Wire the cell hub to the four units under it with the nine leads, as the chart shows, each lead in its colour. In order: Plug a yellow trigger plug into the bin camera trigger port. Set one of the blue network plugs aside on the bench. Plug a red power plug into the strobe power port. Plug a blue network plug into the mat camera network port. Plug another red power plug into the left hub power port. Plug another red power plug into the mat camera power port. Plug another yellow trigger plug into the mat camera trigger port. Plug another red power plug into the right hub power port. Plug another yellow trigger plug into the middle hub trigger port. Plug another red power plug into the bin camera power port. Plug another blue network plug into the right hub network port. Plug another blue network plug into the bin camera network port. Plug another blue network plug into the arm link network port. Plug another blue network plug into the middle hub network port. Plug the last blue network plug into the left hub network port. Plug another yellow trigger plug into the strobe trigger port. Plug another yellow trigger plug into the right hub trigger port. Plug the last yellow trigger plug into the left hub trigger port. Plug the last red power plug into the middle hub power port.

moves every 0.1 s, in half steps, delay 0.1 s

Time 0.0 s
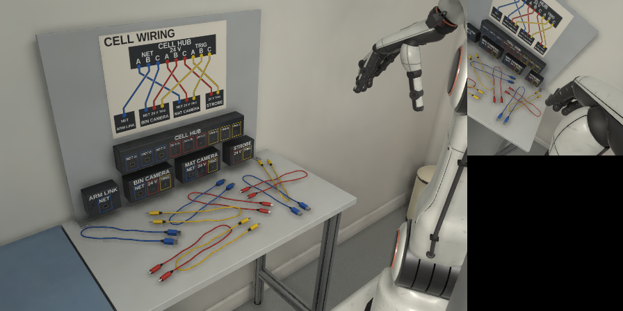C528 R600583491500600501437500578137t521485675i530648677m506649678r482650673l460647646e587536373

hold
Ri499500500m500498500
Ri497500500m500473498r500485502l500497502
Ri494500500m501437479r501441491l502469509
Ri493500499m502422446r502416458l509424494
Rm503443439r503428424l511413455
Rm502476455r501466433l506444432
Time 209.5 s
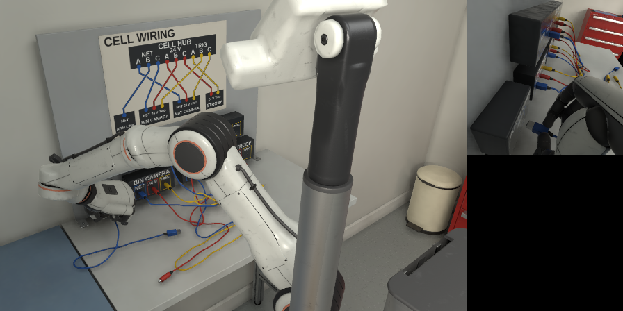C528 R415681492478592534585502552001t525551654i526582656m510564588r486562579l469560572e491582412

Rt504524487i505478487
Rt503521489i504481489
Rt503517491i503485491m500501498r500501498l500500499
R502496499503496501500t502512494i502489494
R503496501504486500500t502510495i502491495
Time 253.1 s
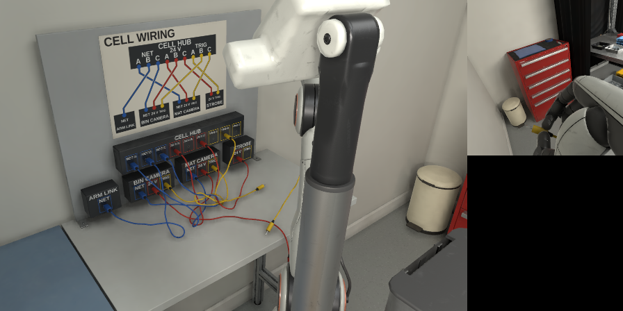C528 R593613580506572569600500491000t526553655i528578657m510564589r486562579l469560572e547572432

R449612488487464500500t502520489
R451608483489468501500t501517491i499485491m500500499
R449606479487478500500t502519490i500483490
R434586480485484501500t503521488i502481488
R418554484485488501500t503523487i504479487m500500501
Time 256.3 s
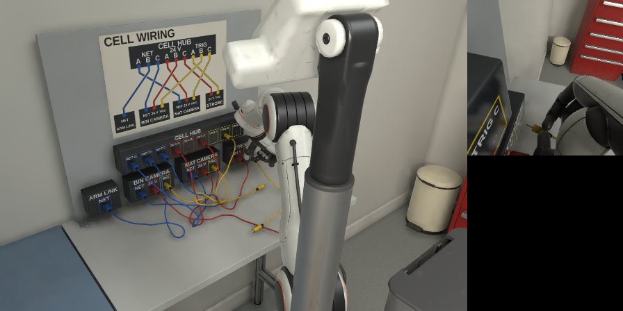C528 R523680578468591528585515551000t525553655i526578656m510565588r486562578l469560572e534581445

R502496499500480500500
R503496501501482502500i502491496
R502496499503484501500t502514493i502489495
R501496497502490499500t502516491i502487493
R502494499500496500500t503518490i503485492
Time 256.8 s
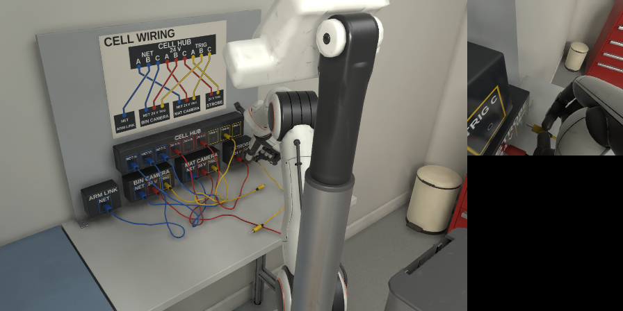C528 R523680578464590522575514565000t525553655i526578657m510565588r486562579l469560572e537580444

R502496499i503485492
R501498497t503513493i502489495m500500499r499500498l500500499
Rt502511494i500491495r499500499
Rm499500500
Ri501491495l501500501
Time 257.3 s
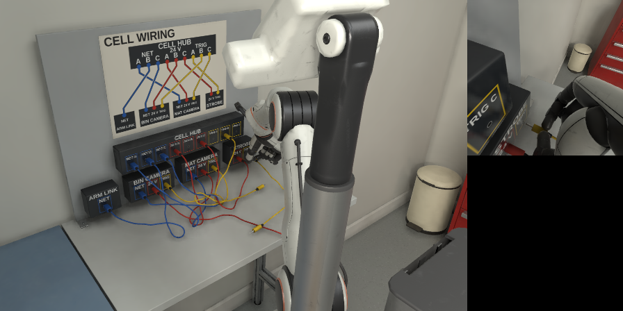C528 R524680578463591522574514566000t526553655i527579657m510565588r485562578l468560571e537580444

R498496496
hold
hold
hold
R501496502495500496500
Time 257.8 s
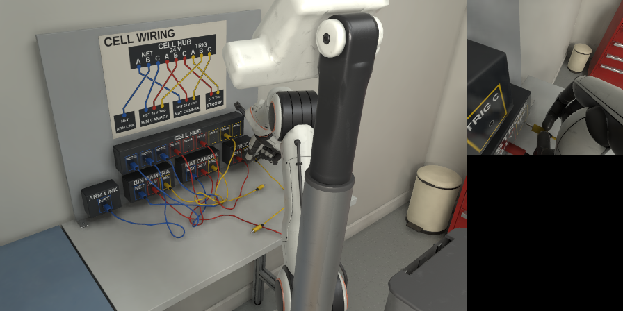C528 R523680578463591522574514566000t526553655i526579657m509565588r485562579l468560572e537580443

R498494505489500492500
R496492505486500489500t502512493i502490495m501500501
R497494499487500489500
R496494502492500493500t502515492i502488493
R496498505t502517491i503485492
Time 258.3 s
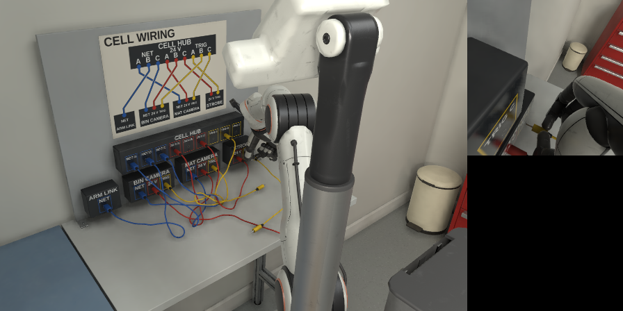C528 R523679579470595513575515565000t526553654i526579657m509564589r485562579l468560572e535583447

R494498505t503519489i504483490
R495498503i503484491
R496498502t502514492i503488493m500500498r500500499l500500499
R496498502503500501500t502511494i502491495m500500499
R498498501507500505500l501500500
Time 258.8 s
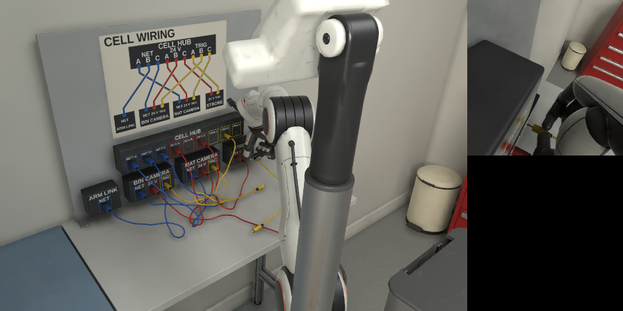C528 R522679580471595512575515565000t526553655i526579657m510565588r485562579l468560571e534585449

R499496498512498510500t502512494i502489495
R501498497514500511500t502514492i502487493m500500501r500500501
R501498497514500511500t502512494i502489495
Rt502514492i502487493
R499494498t503517491i503485492
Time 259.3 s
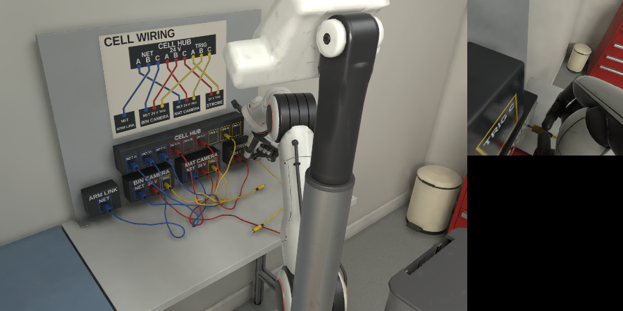C528 R522679581463591521573514566000t525553655i526579657m510565589r486561579l468560572e536581445

Rt503519489i503482489
Rt504521488i504480488
Rt504523486i504478486
R492494497499504498500
R493496499497510499500
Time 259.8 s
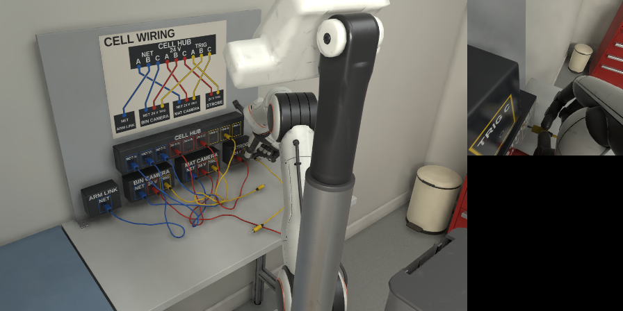C528 R522679581463591521574514566000t525553655i526579657m510565589r486561579l468560572e536581446

R492496502499508498500
R489496505
R489496505
R489496505
R488496506
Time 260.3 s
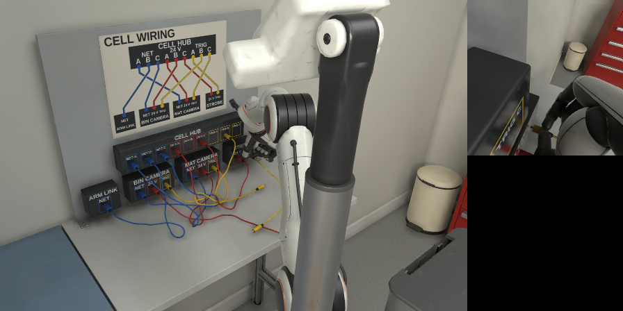C528 R520679581465591522577514562000t524553654i526579657m510565589r486561579l468560572e534582447

R486496507
R485496510
R485496510
hold
Rt504522487i505477485
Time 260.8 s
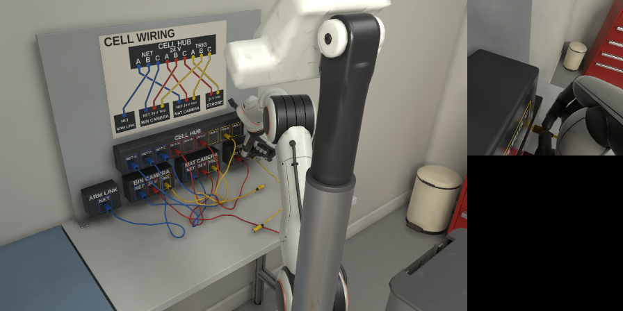C528 R519679583465591522577514562000t524554654i526579657m510565589r486561579l468560572e534584448

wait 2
R492494502t502511494i502488493
R497494499t501500500i500499500
Rt500499500i500501500
R497490499t501498500i500502500
R501482493t500497500
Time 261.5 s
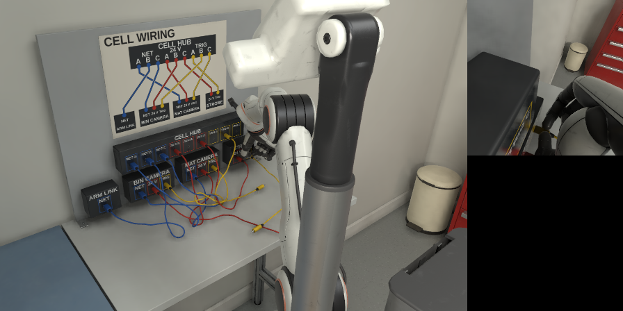C528 R519678583465591522577514563000t524553654i525582658m510565589r486561579l468560572e534583447

R509472486t500496500i500502499
R521462471t500493500i499507498m500498506r500498505l501498505
R535460455500504500500i499506499m500497510l500498504
R551466433501520497500m499498512r500497510l501497508
R564478415502534495500m499500509r500499506l500499503
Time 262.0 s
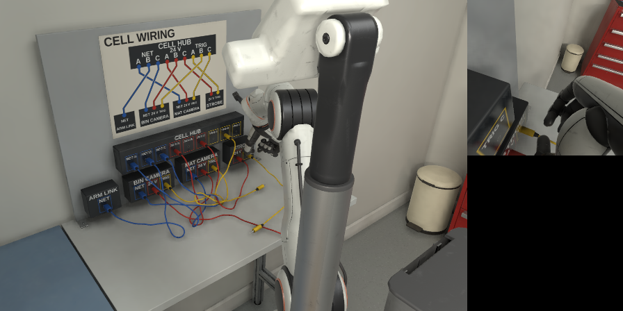C528 R527670574467591525581513557008t524545654i525588657m509562598r486559585l468557577e537575437

R569490406504546494500m499500503r500501505l502497505
R568496404504554494500m500500503r500500503l501498504
R547500408503556492500i500499500m500500503r500500503
R521498410500556491500l501500502
R472496415499556489500t501500500r500499502l501501502
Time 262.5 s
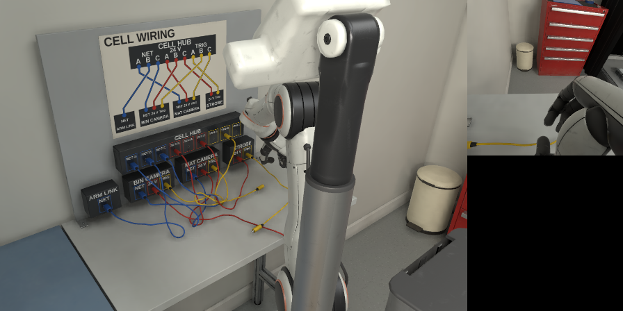C528 R542668549487591541599508514009t524545654i525589657m509561604r486559592l470555583e537568422

R429498431499556489500m500500501
R412508464499554489500
R419530496497550490500r500499501
R451570510497532495500
R481598507497512499500
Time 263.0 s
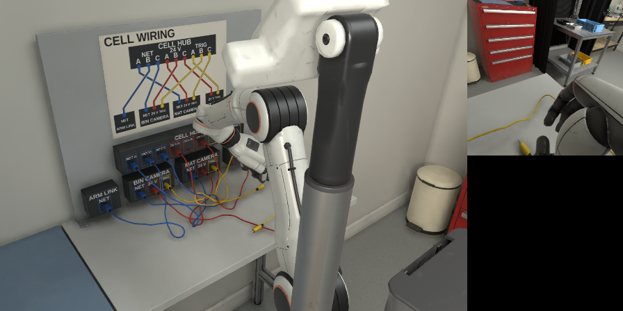C528 R525674541513590541595500470009t525545654i525588657m509561605r486557594l470555584e523577435

R498570501
R499522498
hold
hold
R502500499
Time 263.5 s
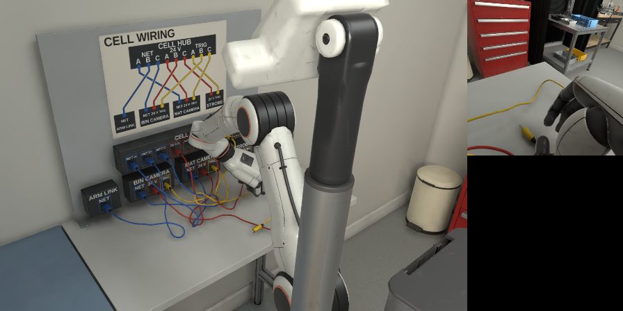C528 R524684542513591540595500470009t525545654i525588657m509561605r486557594l470555585e521579438

hold
R503500501
R503502501
hold
hold
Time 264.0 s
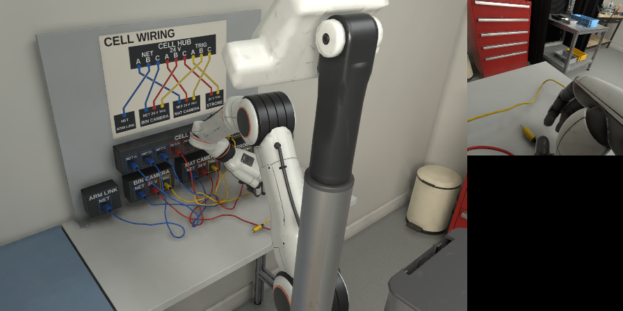C528 R525684542513591540595500470009t525545654i525588657m509561605r486557594l470555585e521580439

hold
R507514519500502500500
R514530536500504500500
R512536532
R506528512
R504520503
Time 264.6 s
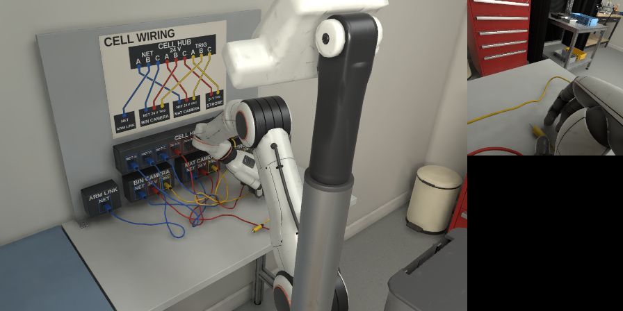C528 R527690548514591539595500468009t525545654i525588657m509561605r486557594l470555585e520584445

R502514499
R499506498
hold
Rt499500501
hold
Rt499502501i500498501
Rt499504501i500496501
hold
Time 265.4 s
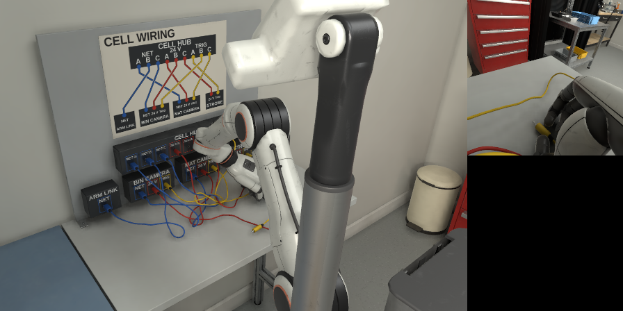C528 R527692548513591540595500468008t525546654i525588656m509561605r486557594l470555585e520585446

Rt499504500i500495500
Ri500495500
Rt499503500i501495500
Rt499500500i500499500
Rt500504498i501496498m500501498r500501497l500500498
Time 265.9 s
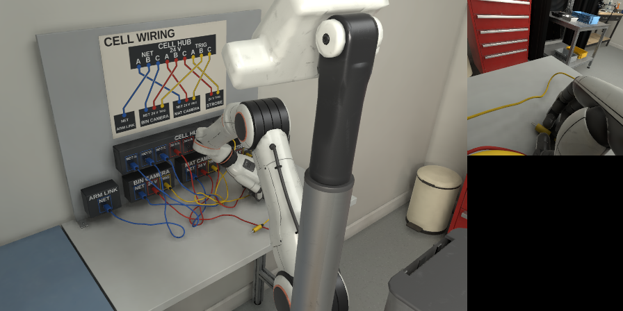C528 R527692548513591540595500468000t525550654i526581657m509561605r486557594l470555585e520585446

Rt500507497i501493496m500500495r500500496l501500496
Rt500508497i501492496r500500496
Rm500500495r500500496l501501496
R503496496i501493497m500500496r500500496l501501496
R503486496t500507498m500500496r500500496
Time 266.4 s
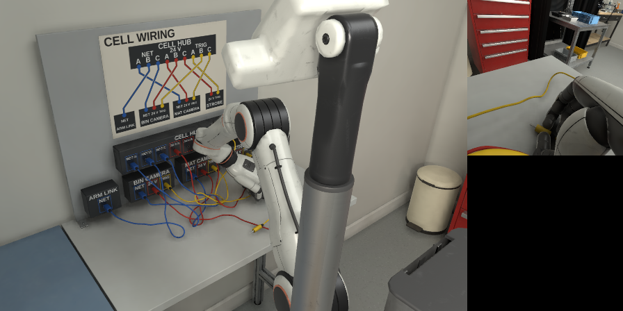C528 R527693548513591540595500468000t526551653i526579655m509562600r486557589l470556580e520585446

R502474499t500508497m500500496r500501496l500501497
R502466499t501505498i501495498m500500496r500501496l500501497
R502458499t501503499i501497499m500500496r500501496l500501497
R501456497m500501496r499501497l500501497
R499470498r499502498
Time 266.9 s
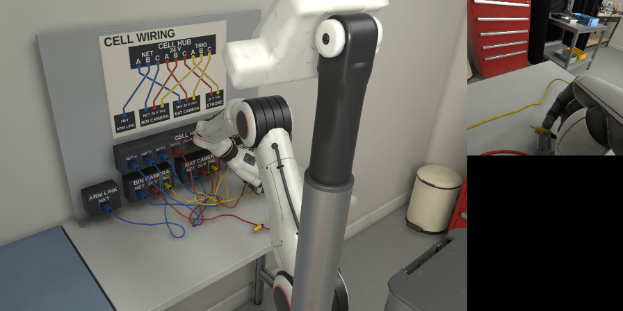C528 R527686548513591540595500468000t524551654i526579656m509562593r486558583l470558575e521583444

R499488498m500502498l500501499
Rt501505498i500496498r500502499l500501499
Rt501504499i500497499r500502499
R508496503500496500500i501496498m500500501
R539478527500478504500t501508497i501492496l501499501
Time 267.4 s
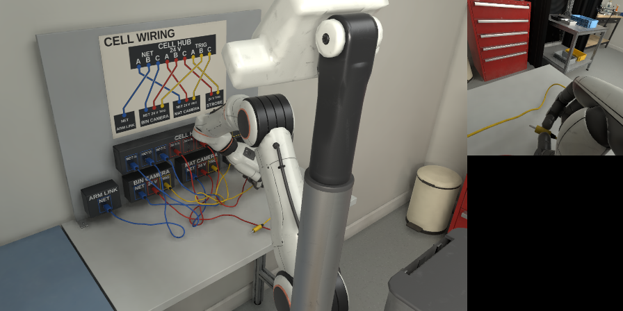C528 R527682548513591540595500468000t524551654i526580656m509564590r486560581l469559573e522582442

R572460553497456511500t501510496i501490495l501500501
R584450563496448513500t502513494i502488494m500500499
R573450559496446513500t502515493i503486492l500501499
R531444543497444513500t503517492i503485491r499500499
R487434527499444512500t503519491i503483490
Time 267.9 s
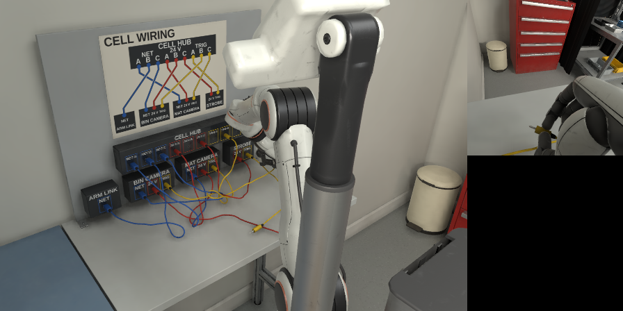C528 R541673561491592537600508504000t524552654i526578656m509564590r486561581l469559573e534576437

R446422514501446511500t504521489i504481488
R426420504501446511500t504521488i504480487m500500499r500501499
R417422500501448511500t504523488i502478487
R420430503499452512500
R430460513498464510500
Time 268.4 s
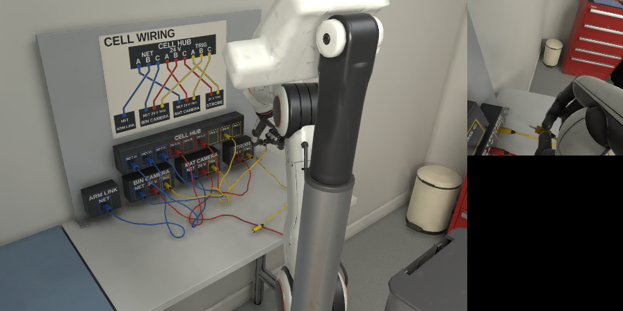C528 R524653564465591523582518555000t523553654i526578656m509564589r486561580l469560572e537570427

R446492526501480506500
R463514528
R477514521502496504500
R489508510
R498500501501500502500
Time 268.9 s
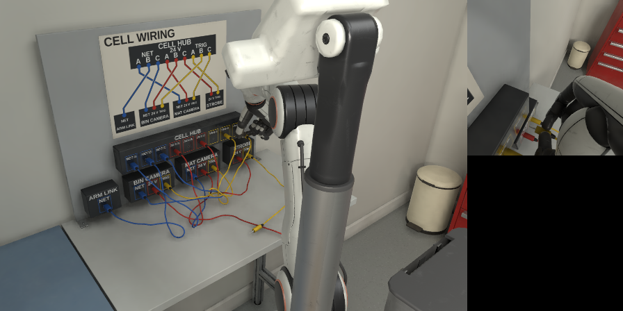C528 R513652570459590517573521565000t523553654i526578657m509564589r486561580l469560572e536573433

Rt504521488i504480487
Rt504517491i504484490m500501499r500501498l500500499
Rt503513494i502488493m500501498r500501497l500501498
Rt503510495i502490494r500501498l500500499
R499498498m499500500
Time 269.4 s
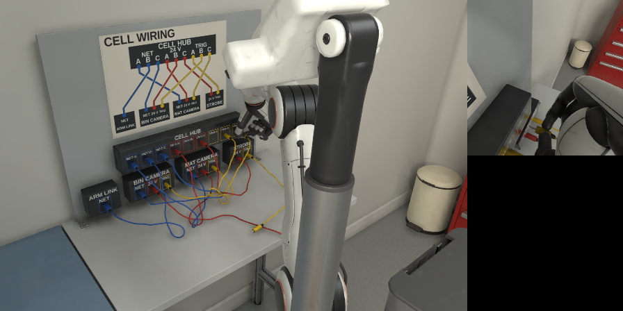C528 R513652570459589518573521565000t523553655i526578657m509564588r486562578l468560571e536573433

R498496496m500500501r500500501l501499501
hold
hold
hold
R500500504
R497502508
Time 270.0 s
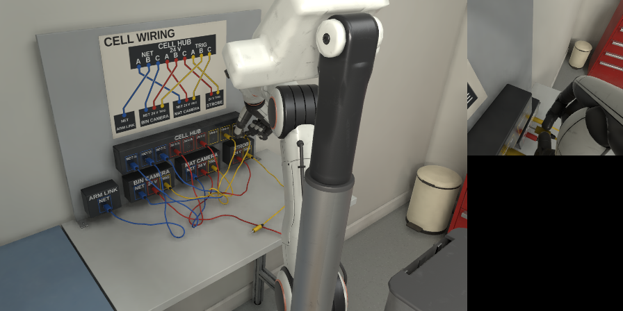C528 R512652570459589518573521565000t524552654i526578657m509565588r486562579l468559571e535573433

R496502509
R495498507
R496498505
R495498503
R496498502
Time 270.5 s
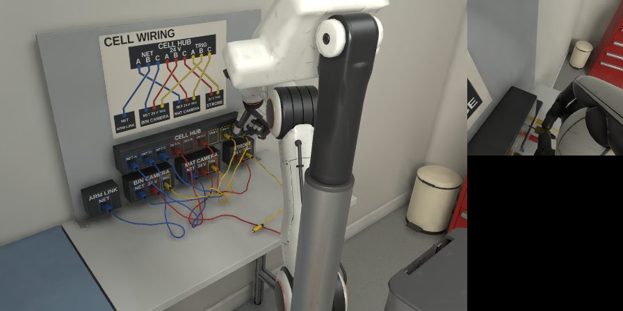C528 R511653573459589517573521565000t524552654i526578657m509565588r486562579l468559571e535575436

R498496501
R498494501t502512494i502489494m500499501r499499500l501500501
R498492501t503515493i503487493
Rt503517492i503484491
Rt504519490i504482489
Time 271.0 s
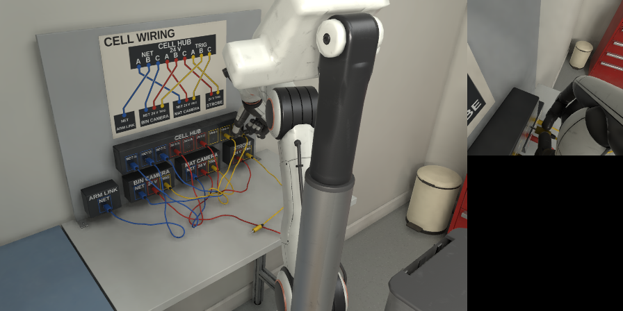C528 R511652573459589518573521565000t523553654i526578657m509564589r485561579l469559572e535575436

Rt504521489i504480488
Rt505523487i505478486
hold
R496494502496504497500
R493492504495508494500
